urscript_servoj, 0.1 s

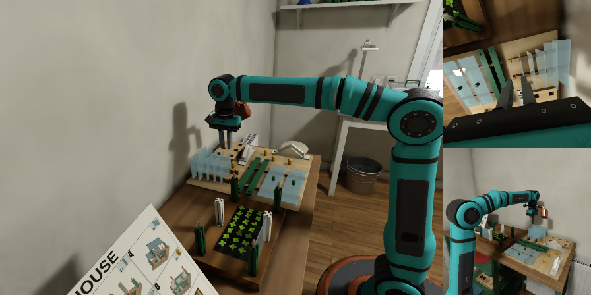R joints 10 6 87 0 88 85, 708 -107 173, -1 1 -100, 100 -9 -1, 18. Camera 423 697 620, 31 -83 -47, -94 -33 -4
servoj([0.1669, 0.1020, 1.5100, 0.0083, 1.5361, 1.4904])
rq_move(214)

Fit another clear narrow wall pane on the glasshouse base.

servoj([0.1875, 0.1211, 1.5254, 0.0012, 1.4942, 1.4632])
